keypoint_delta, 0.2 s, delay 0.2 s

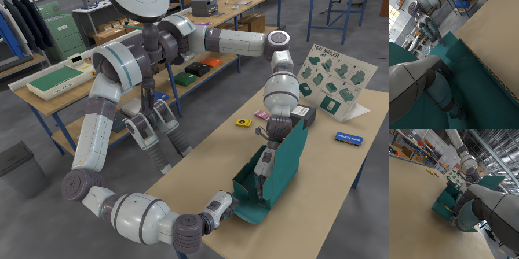R 0 812 553, 39 88 28, 54 -46 71, 0, tips 22 49 152, 25 68 153, 9 54 86. L 164 855 686, 14 98 -11, 65 0 76, 80, tips 19 10 152, 21 -126 154, 9 -53 89. Base. Camera 1673, -10 60 80, 99 17 0

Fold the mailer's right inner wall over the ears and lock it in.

R504499502497503496497504496t503525489i505476489m500500494 L502513500489501490508500512t502494501i501504501m500499501 B500500500
